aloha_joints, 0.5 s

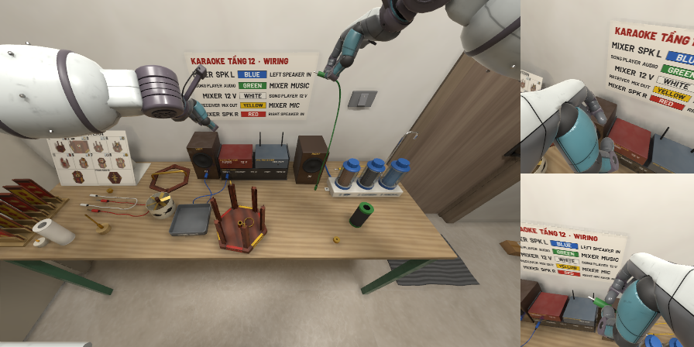R joints 110 60 -77 114 79 -73 75, 663 -191 586, 7 41 -91, 98 -18 0, 0, tips 25 43 134, 27 68 136, 9 55 79. L joints 118 57 -109 125 49 -69 131, 677 175 432, 36 -44 -82, -76 -65 1, 15, tips 24 -33 133, 26 -83 135, 9 -55 93. Torso joints 560. Base. Head 0 45. Camera 121 0 743, 71 0 -71, 0 -100 0
[2.064, 0.998, -1.894, 2.188, 0.855, -1.212, 2.287, 0.13, 0.024, -0.033, 0.133, 0.026, -0.083, 0.135, 0.009, -0.055, 0.093, 1.927, 1.052, -1.352, 1.989, 1.376, -1.275, 1.309, 0.00, 0.025, 0.043, 0.134, 0.027, 0.068, 0.136, 0.009, 0.055, 0.079, 0.560, 0.000, 0.000, 0.000, -0.001, 0.784]

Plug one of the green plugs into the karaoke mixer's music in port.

[2.064, 0.998, -1.894, 2.188, 0.855, -1.212, 2.286, 0.12, 0.024, -0.033, 0.133, 0.026, -0.083, 0.135, 0.009, -0.055, 0.093, 1.927, 1.052, -1.352, 1.988, 1.376, -1.275, 1.309, 0.00, 0.029, 0.059, 0.126, 0.031, 0.052, 0.127, 0.009, 0.055, 0.080, 0.560, 0.000, 0.000, 0.000, -0.002, 0.784]
